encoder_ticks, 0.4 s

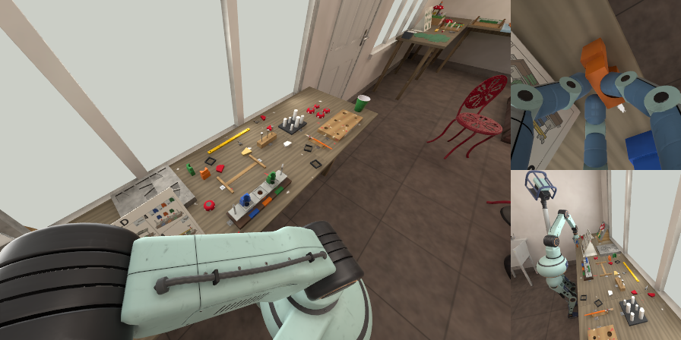R joints -63 46 90 -9 41 -49, 237 503 59, 1 1 -100, -48 87 0, 8, tips 0 -12 147, 10 6 148, -11 6 147. Torso joints 298. Base. Camera 24 155 725, 44 -45 -78, -72 -70 0
1329,2569,3075,1949,2515,1486,8,0,-12,147,10,6,148,-11,6,147,298,0,0,2048

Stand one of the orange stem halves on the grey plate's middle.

1329,2569,3074,1949,2515,1486,0,0,-10,145,-4,-2,141,-8,6,146,298,0,0,2048
